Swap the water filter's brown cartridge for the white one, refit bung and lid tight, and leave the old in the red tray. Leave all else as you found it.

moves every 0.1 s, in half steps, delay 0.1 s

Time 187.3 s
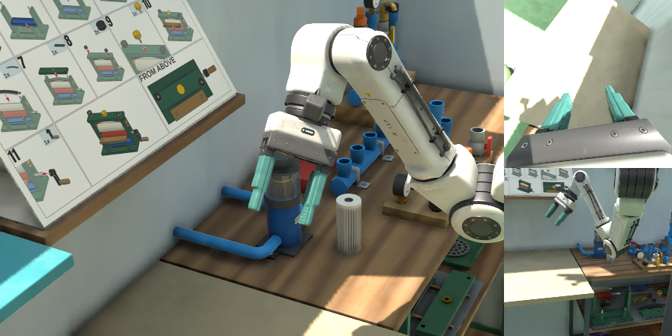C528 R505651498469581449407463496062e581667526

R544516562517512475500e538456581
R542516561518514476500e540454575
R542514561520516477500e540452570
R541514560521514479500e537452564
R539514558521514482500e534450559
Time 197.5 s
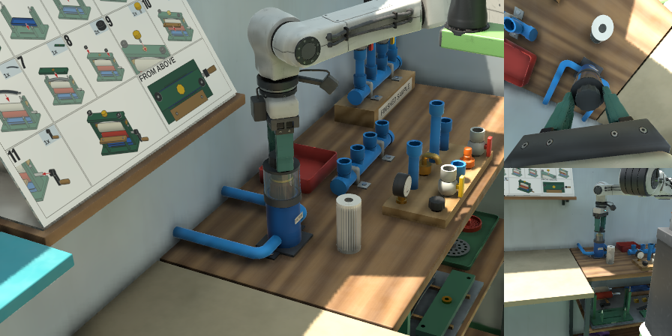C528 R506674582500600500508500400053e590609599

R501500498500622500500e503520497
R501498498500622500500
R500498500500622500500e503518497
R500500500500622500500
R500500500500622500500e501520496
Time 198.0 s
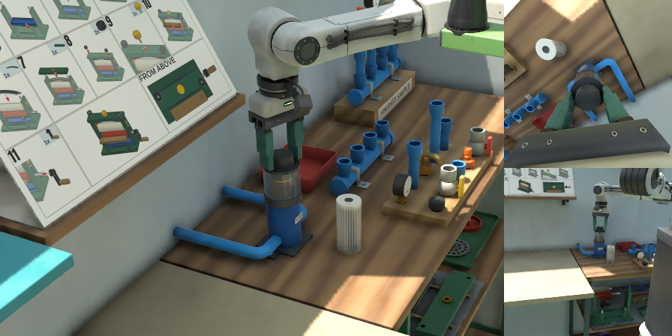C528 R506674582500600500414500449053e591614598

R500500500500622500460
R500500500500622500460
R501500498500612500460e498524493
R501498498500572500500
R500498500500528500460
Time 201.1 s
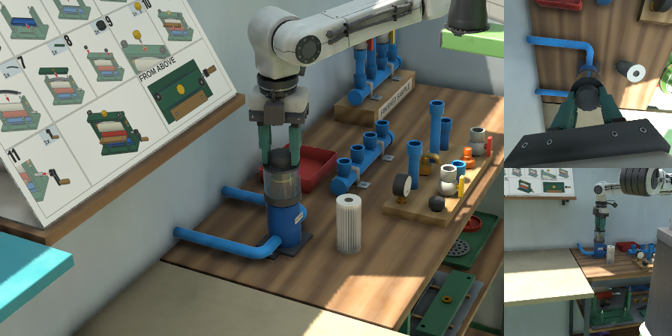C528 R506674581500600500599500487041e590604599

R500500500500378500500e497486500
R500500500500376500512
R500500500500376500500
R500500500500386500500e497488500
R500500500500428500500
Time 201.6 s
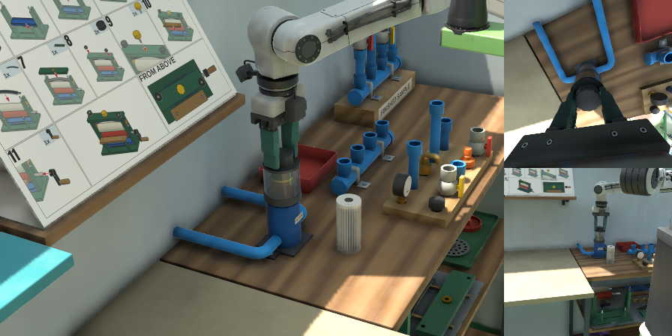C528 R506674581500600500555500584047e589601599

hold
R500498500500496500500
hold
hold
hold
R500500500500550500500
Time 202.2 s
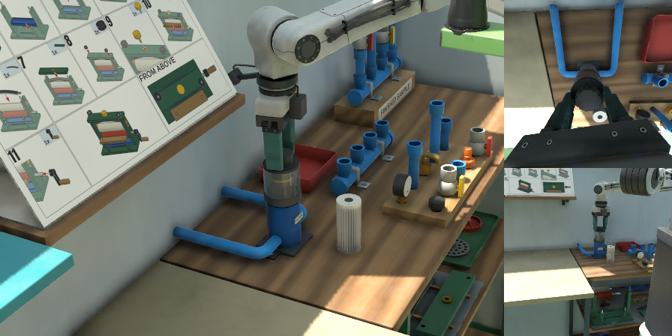C528 R506674581500600500535500594053e589600599

R500500500500600500500e503512500
R501500498500620500500
R500498500500622500500e503510500
R500500500500622500500
R500500500501622498500e503508500
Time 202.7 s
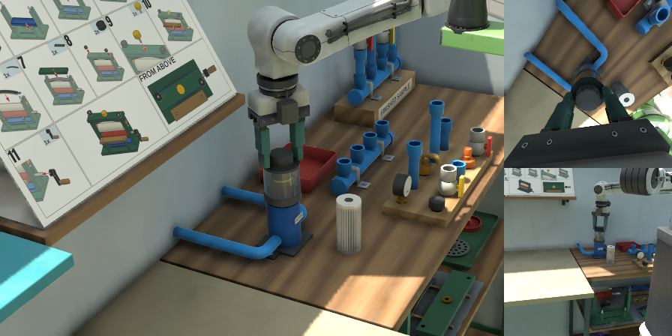C528 R506674582500600500596500529053e589602599

R501500498501622498500
R500498500500622500500e503510500
R500500500500622500500
R500498500500622500500e501516498
R500500500500622500500
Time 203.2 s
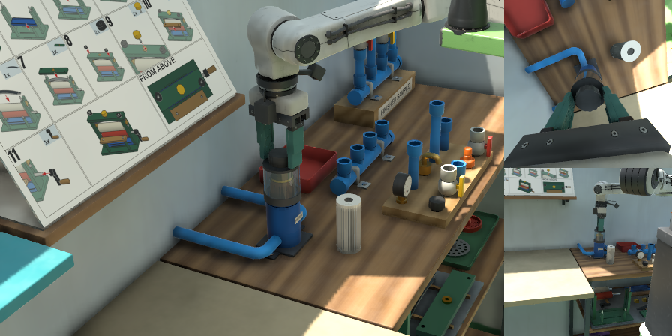C528 R506674581500600500568500427053e590606599

R500500500500622500500e501514498
R501500498500622500500
R501498498500622500500e501514498
R500500500500622500500
R500500500500622500500
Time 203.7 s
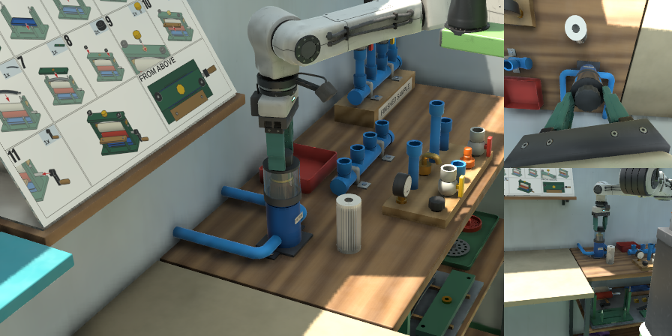C528 R506674581500600500464500407053e590610598

R500500500500622500500e498520496
R500498500500622500500
R500498500500620500500e501520496
R501500498500620500460
R500500500500622500460e500522494
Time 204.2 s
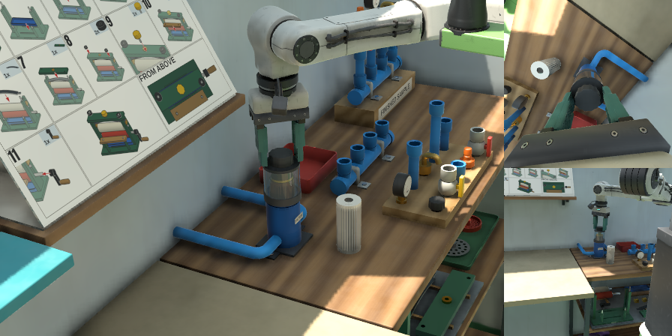C528 R506673582500600500400500491053e591616597

R500500500500614500460
R500498500500572500500
R501500498500528500500
R500500500500506500460
R500500500500500500490
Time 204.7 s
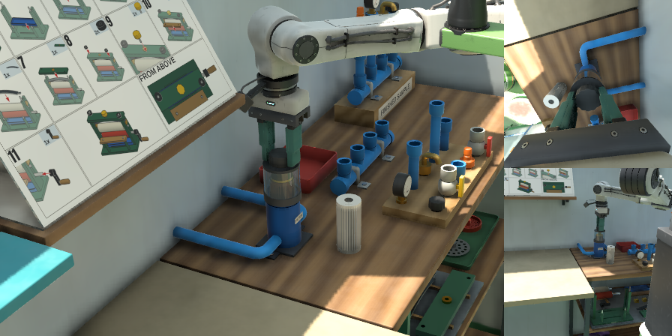C528 R506674582500600500416500555040e591621596

R500500500500498500490
R500500500500498500490
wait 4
R498500499500450500500e499484504
R498500499500400500500
R500500500500380500500e499472507
R500500500500380500500
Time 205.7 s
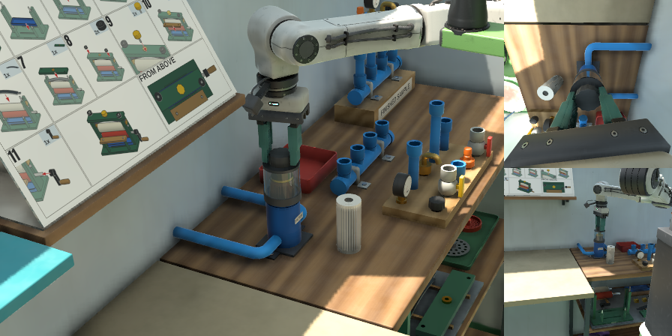C528 R506674582500600500402500522040e591618597

R500500500500378500500e500474506
R500500500500378500500
R500500500500378500500e499476504
R500500500500378500500
R500500500500378500500
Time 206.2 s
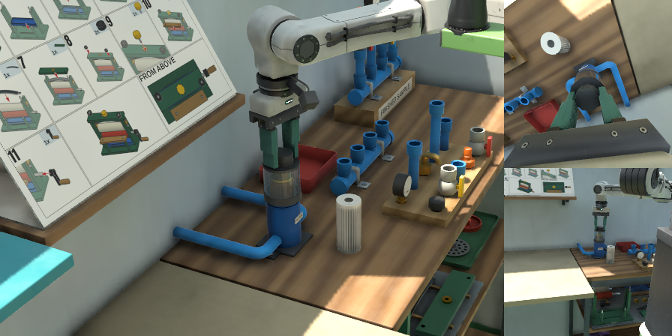C528 R506673582500600500437500422040e590612598

R500500500500378500500e500480503
R500500500500378500500
R500500500500378500500
R500500500500378500500e496482502
R500500500500378500500
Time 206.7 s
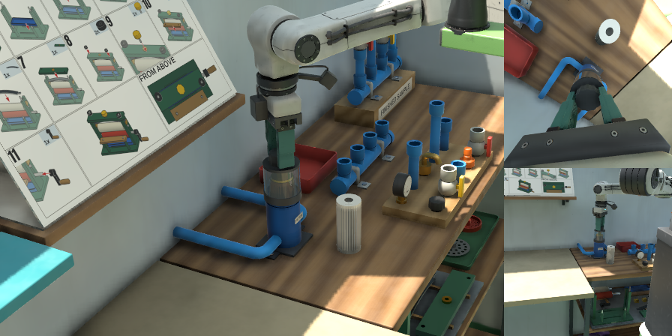C528 R506673581500600500543500410040e590607599

R500500500500378500500
R500500500500376500500e499482502
R500500500500376500500
R500500500500378500500
R500500500500378500500e497486500
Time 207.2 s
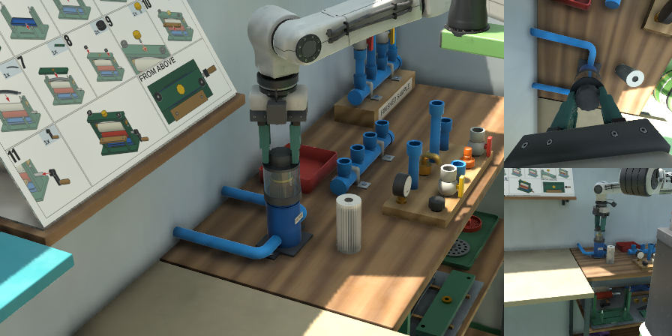C528 R506673581500600500600500500040e590603599

R500500500500378500500
R500500500500378500500
R500500500500378500513e497486500
R500500500500378500500
R500500500500386500500
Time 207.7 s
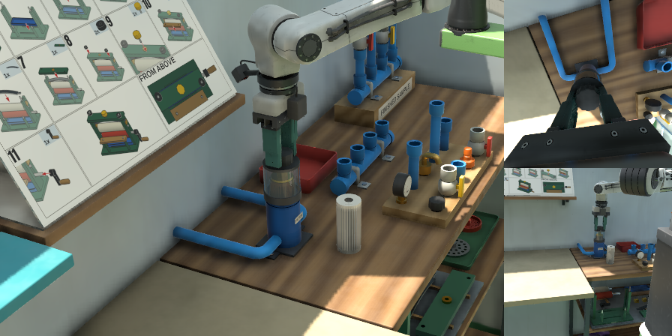C528 R506673581500600500544500590040e589600599

R500500500500428500500
R500500500500472500500
hold
hold
hold
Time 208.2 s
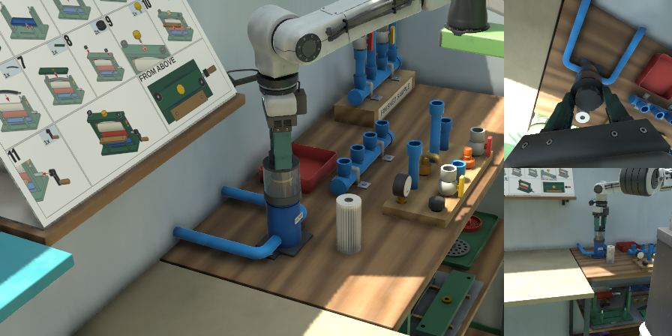C528 R506673581500600500491500600053e589599599

hold
R500500500500550500500e500498500
R500500500500600500500
R500498500500620500500
R500498500500622500500e500506500
R500500500501622498500
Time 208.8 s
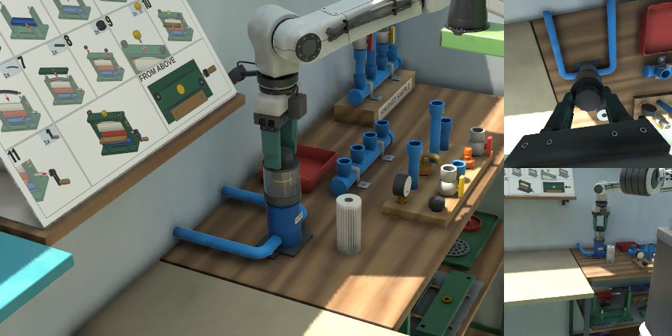C528 R506673582500600500556500583053e589600599

R501500498500622500500
R501500498500622500500e503510500
R500498500500622500500
R500498500500622500500
R500500500500622500500e498514499
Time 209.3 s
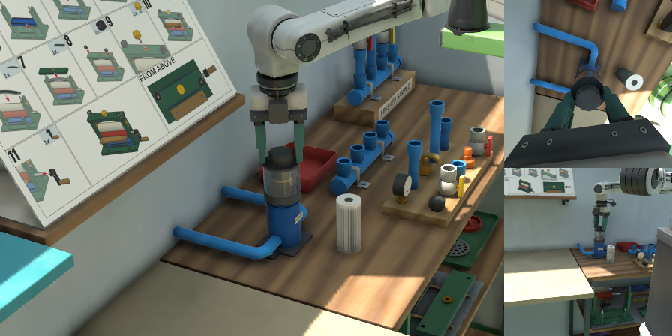C528 R506673581500600500599500486053e590603599

R500500500500622500500
R500500500500622500500e498510499
R500500500500622500500
R500500500500622500500
R501500498500622500500e504518498
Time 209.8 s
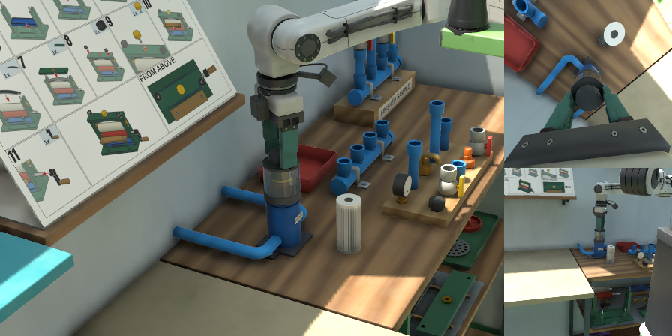C528 R506673581500600500530500405053e590606599

R500498500500622500500
R498498499500622500500e500516497
R500500500500622500500
R500500500500622500500e500518497
R501500498500622500500
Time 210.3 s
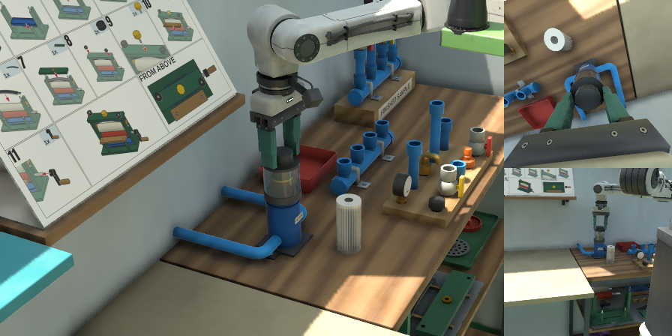C528 R506673581500600500427500431053e590612598

R501498498500622500500e503518497
R500498500500622500460
R499500502500622500460e500522494
R500502500500614500460
R501500498500572500500
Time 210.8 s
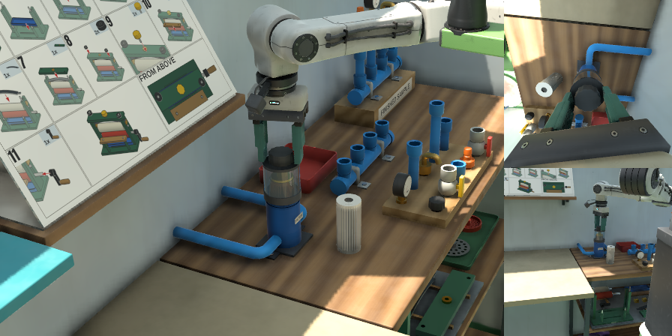C528 R506673582500600500406500535053e590617597

R501500498500528500500
R500498500500504500460
R500498500500500500490
R500498500500500500490
R500498500500500500490
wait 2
R500498500500454500500e499484504
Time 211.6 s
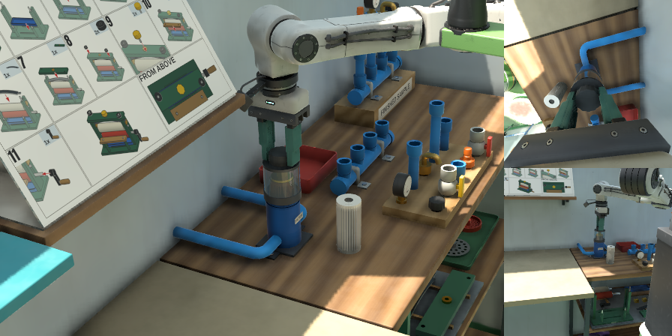C528 R506673581500600500416500555040e591620596

R500498500500408500500
R500498500500388500500e498474506
R500496500500388500500
R500496500500388500500e500474506
R500496500500388500500
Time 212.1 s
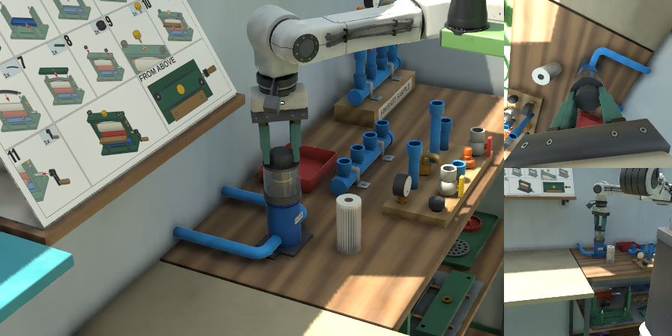C528 R506673581500600500401500484040e590615598

R500496500500388500500
R500496500499386502500e502478504
R500496500499386502500
R500496500500388500500
R500496500500388500500e496482502
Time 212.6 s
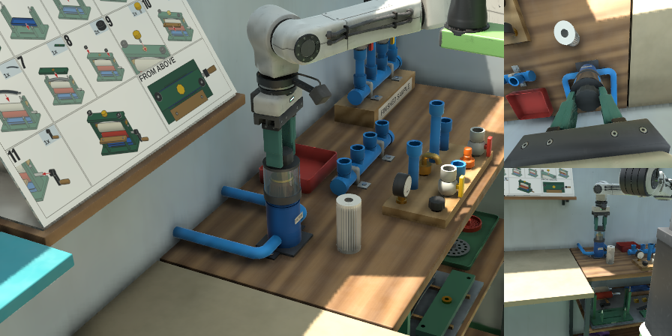C528 R506673581500600500463500407040e590610599

R500496500500388500500
R500496500498388499500e496480502
R500494500498388499500
R500494500498388499500e499482502
R500494500498386499500
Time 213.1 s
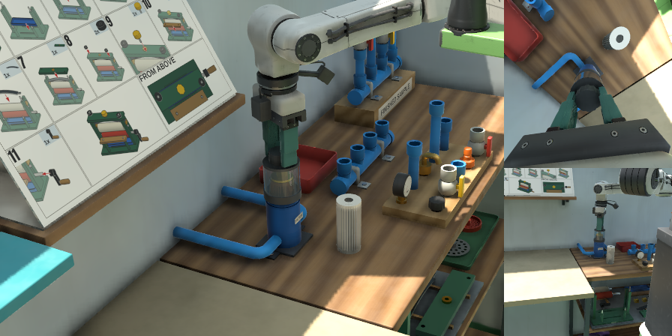C528 R506673581500600500561500420040e590606599

R500494500498386499500e494484500
R500494500498388499500
R500494500498388499500e497486500
R500494500500388500500
R500490500500388500500e494478500
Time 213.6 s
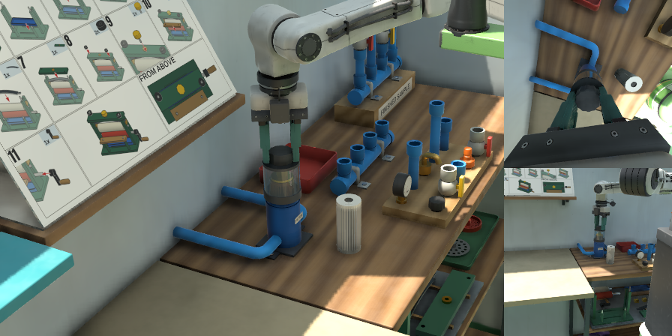C528 R506673581499600500599501511040e590603599

R500488500500394500500
R500488500501432498500
hold
hold
hold
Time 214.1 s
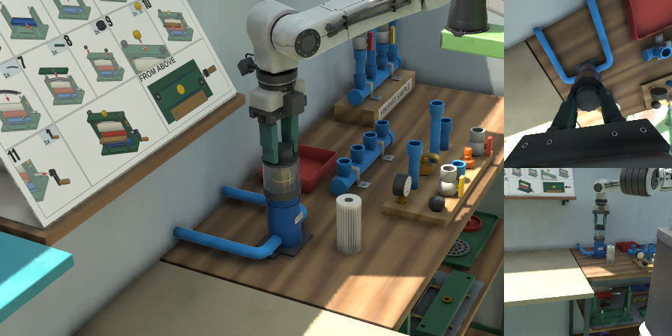C528 R506671581500600500568500573040e589599599

hold
hold
hold
R501500498
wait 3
R500480500
R500456500
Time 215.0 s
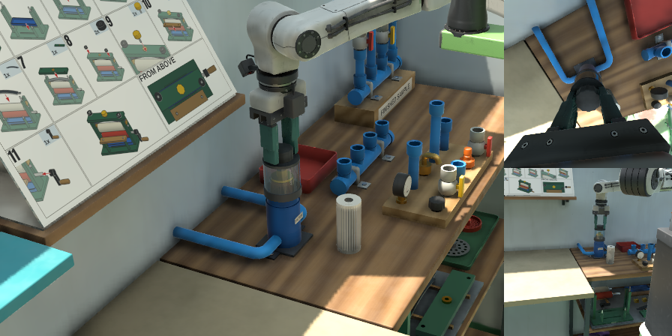C528 R506671581500600500568500573040e589600599

R502428501
R506408502e510444501
R524406513e531440504
R546418527e549450505
R571446543e576468508
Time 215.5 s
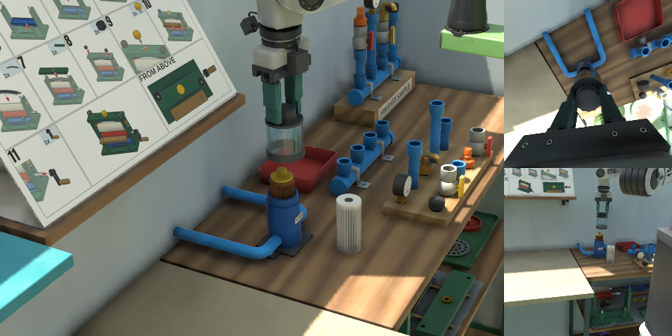C528 R509651583500600501568500573040e592589600

R587478549e590486507
R587518549e591512505
R575550545e580530503
R556580533e557548502
R540596521e537556500
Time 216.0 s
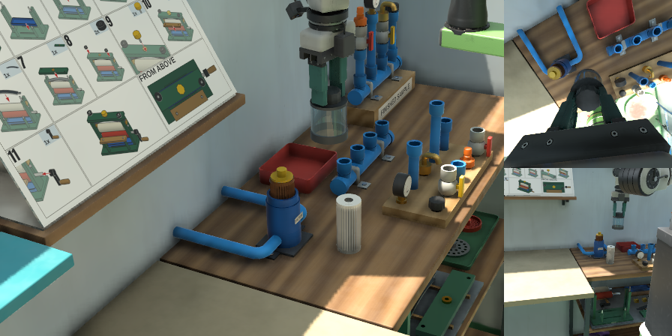C528 R530653596500600500568500573040e614588602

R525606514
R516606509
R509606505e501564496
R506606502e497558495
R504594501e495554493
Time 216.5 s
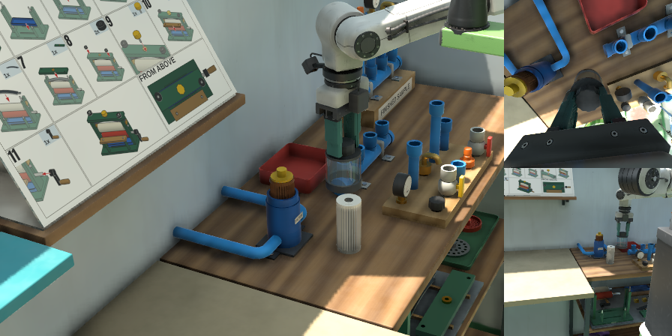C528 R535682599500600500568500573040e619604601

R501578498e495546493
R500554500
R500532500500498500520
R500514500
R500504500
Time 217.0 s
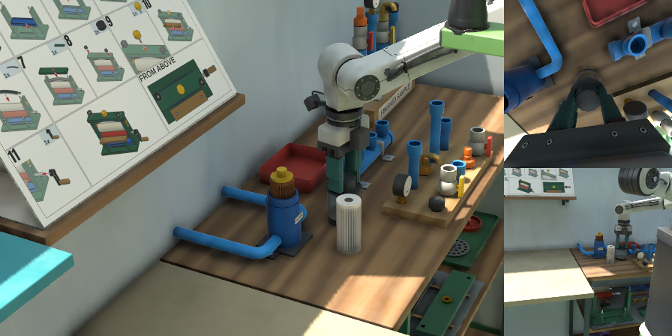C528 R535698599500600500567500574040e618615600

hold
hold
hold
hold
hold
R500480500
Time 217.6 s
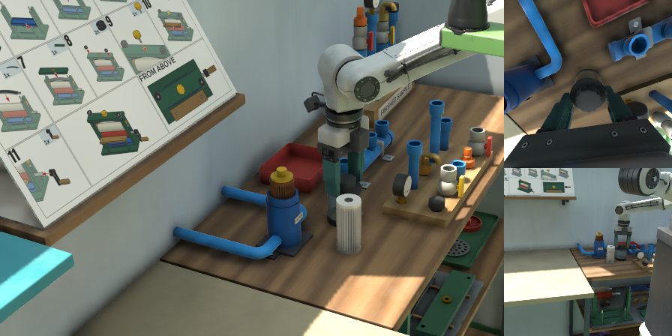C528 R535698599500600500567500574060e618615600

R498456499
R497430497
R495412496
R487400491e493442508
R475398486e481440507
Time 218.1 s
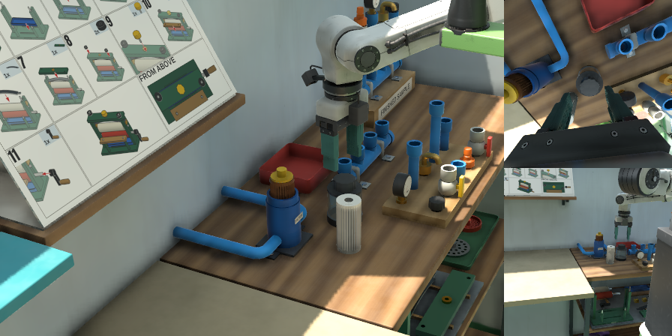C528 R534682599500600500568500574060e619608601

R457410476e459446507
R441426464e442456505
R423454454e422478501
R412480449e408490496
R411512446
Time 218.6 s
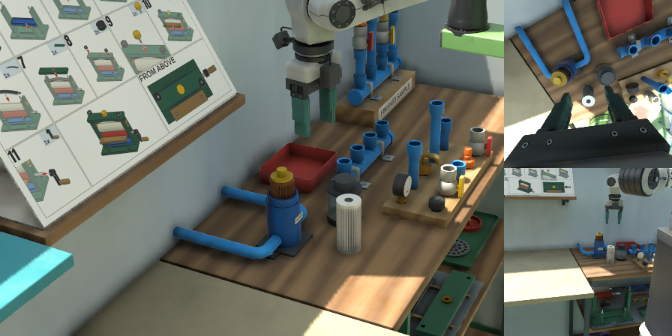C528 R519663590500600500567500574060e607595602

R420530451
R451564471
R482590490
R500592500e497550495
R502576501e501536496
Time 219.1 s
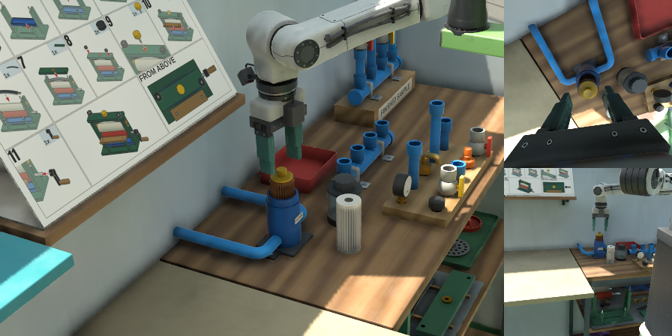C528 R506678581501600500568500574060e589604599

R500552500499502502500
R501532498500504500478
R501514498502502501500
R500506500502498501500
hold
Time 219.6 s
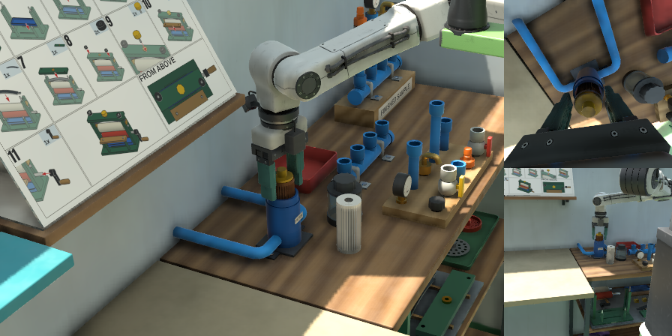C528 R506688581500600500569500573060e588611598

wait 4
R500498500500500500495
hold
hold
hold
R502480501500502500500
R502460501500504500500
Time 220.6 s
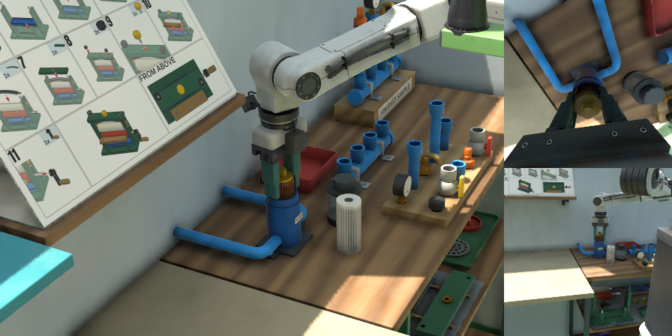C528 R506689581500600500568500573042e588611598

R501434498500508500500
R500414500500512500500
R500400503500516500500e508442507
R503400508498518499500
R508418536498520499500
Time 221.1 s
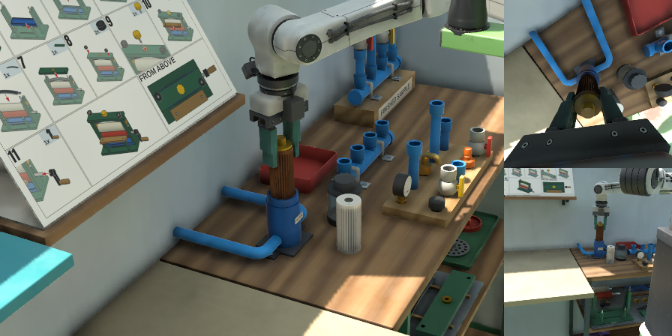C528 R506670582499600500574500567042e590601599

R512442569498520499500
R516468591500522500500e523476504
R517484600500524500500
R518492604502524501500
R518498604500524500500
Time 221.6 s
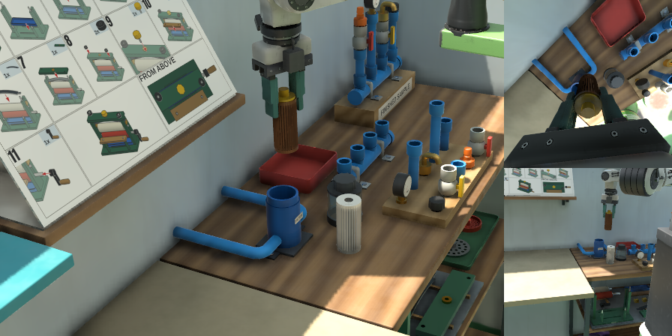C528 R509657600500600499586500551042e595593600

R520502602500524500500e502504501
R518508601501524498500e496504499
R516522597503524500500e490510499
R514542587503522500500e484524497
R513564573502520501500e481536497
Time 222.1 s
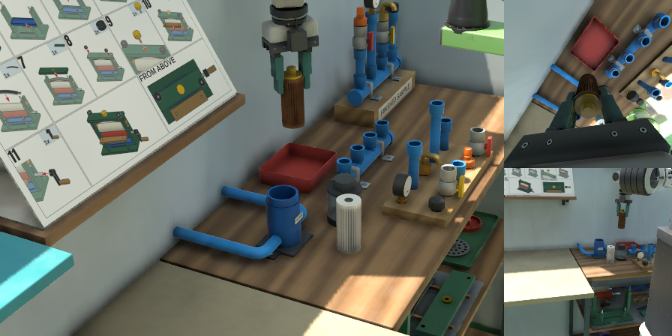C528 R513659627500600499595500531042e595595601

R511582555502518501500
R505590534502516501500
R503588518501512498500
R501570508501508498500
R499546502502506501500
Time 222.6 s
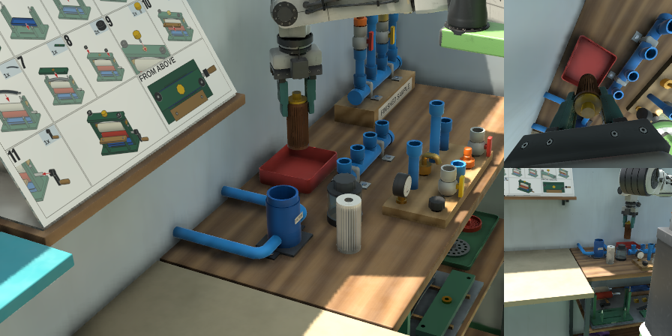C528 R516679640500600499599500515042e590607599

R500522500
hold
R500500500
hold
R501502498e499496502
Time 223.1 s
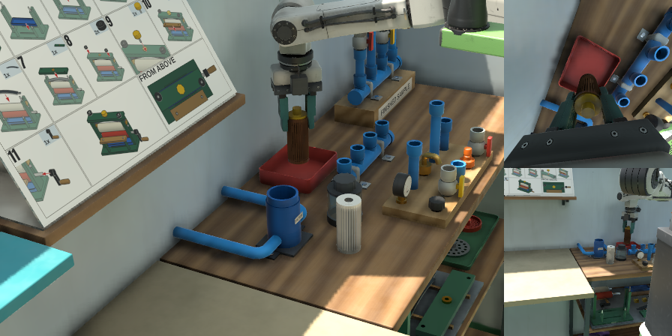C528 R516686641500600500599500513042e589611598

R501514498e494502500
R500528500e491508498
R500538500e487520497
R498540499
R498532499
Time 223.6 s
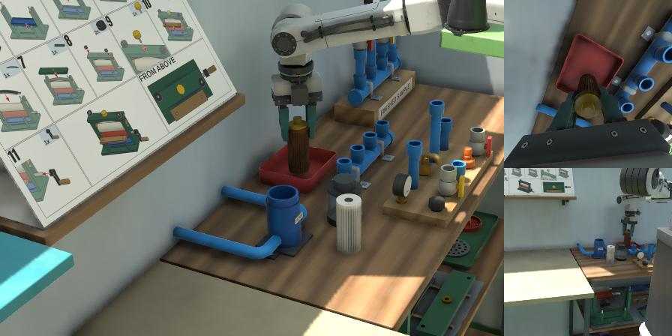C528 R516692641500600500599500513042e588613597

R500522500500500500518
R501512498
R500504500
hold
hold
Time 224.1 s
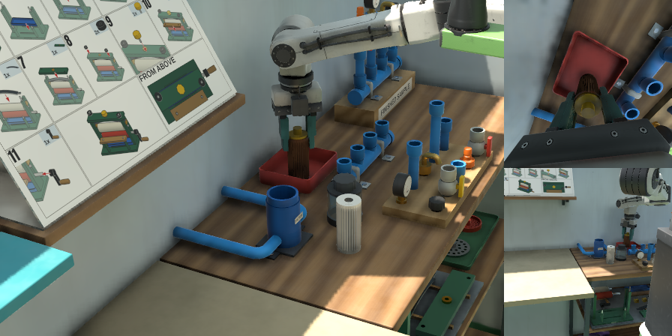C528 R515697640500600500599500513044e586616596

hold
hold
hold
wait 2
R500478500500500500504
R501454498
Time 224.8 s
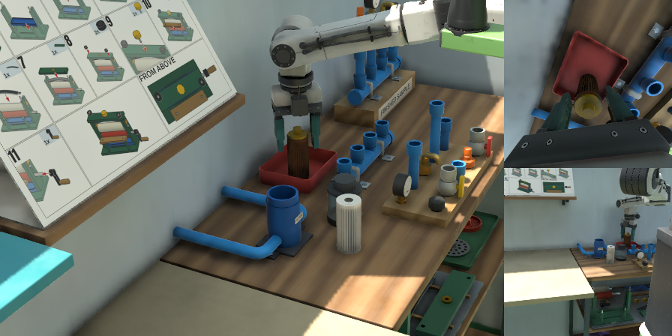C528 R515697640500600500599500513060e586617596

R503426500
R502414491e519448514
R510422461
R522446423
R529472400498500499500
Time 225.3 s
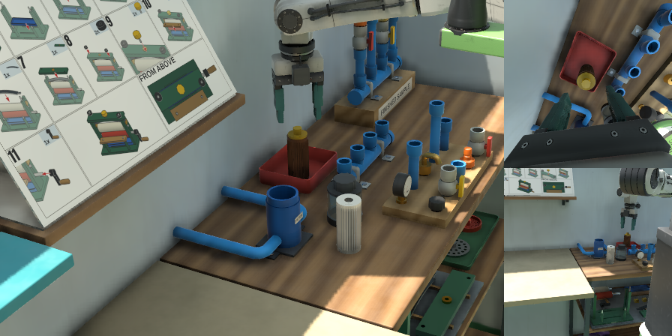C528 R517678635500600500599500513064e593606600

R530488393e560490507
R531498392e556496503
R531500392e547500501
R530500390e540502500
R530502390e533506499
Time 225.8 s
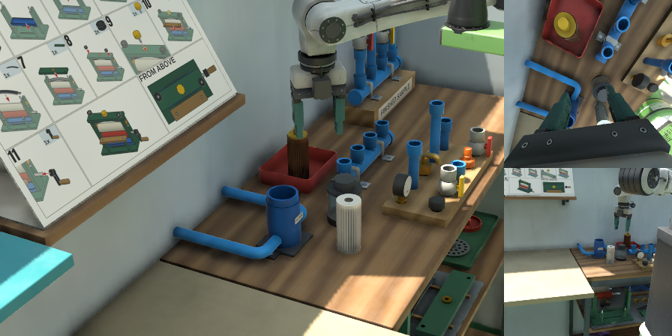C528 R525675607500600500599500513064e609604602

R531504392e523508498
R530510393e520508499
R526524400e508524497
R524536415e504532495
R516542442
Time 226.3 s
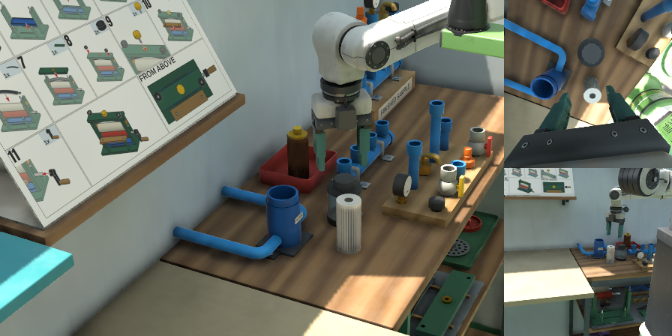C528 R533679580500600500599500513064e616607601

R508538473
R502524491
hold
R500500500
hold
R500502500500500500496
R500514500
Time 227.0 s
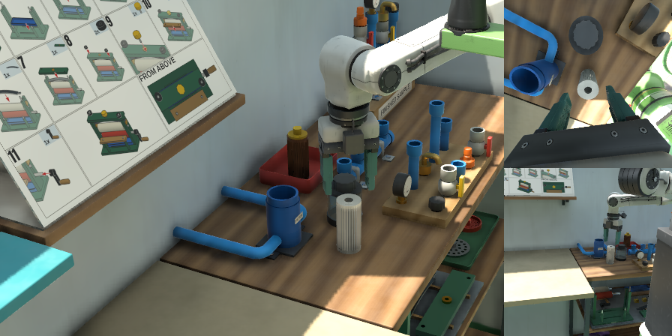C528 R535685574500600500599500513064e616612600

R502528501
R502542501
R501548498
R501540498
R500526500502502501478
